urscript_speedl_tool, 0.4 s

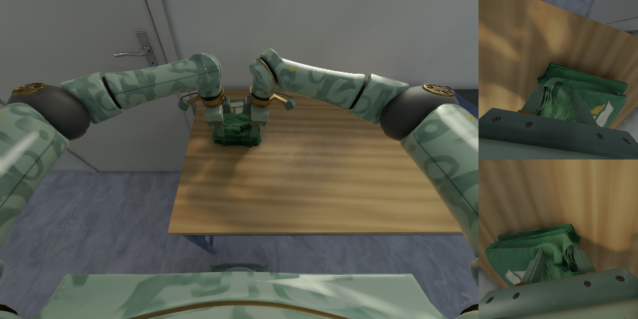R 48 400 422, -10 98 15, -1 15 -99, 51. L -62 401 423, 10 98 15, -2 -15 99, 51. Base. Head 0 55. Camera 472, 0 82 57, 100 0 0

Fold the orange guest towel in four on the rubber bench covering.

speedl(in_tool([-0.001, 0.028, -0.007, -0.07, 0.00, 0.01]), a=5) # right
rq_move(79) # right
speedl(in_tool([0.000, -0.026, -0.007, 0.07, 0.00, 0.01]), a=5) # left
rq_move(80) # left
set_base([0.000, 0.000, 0.000])
set_head([0.00, 0.00])
